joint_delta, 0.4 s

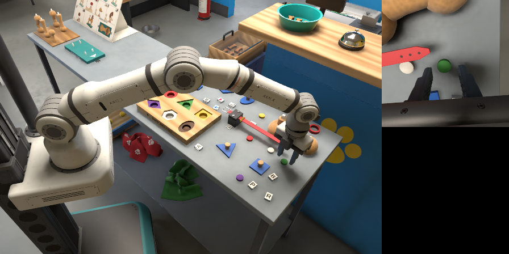R joints 12 61 56 0 63 -38, 761 -145 37, 0 0 -100, 45 -89 1, 40. Torso joints 502. Base. Camera 297 -693 814, 16 69 -70, 98 -22 0

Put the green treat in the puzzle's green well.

R498509505500486503500 B500500500
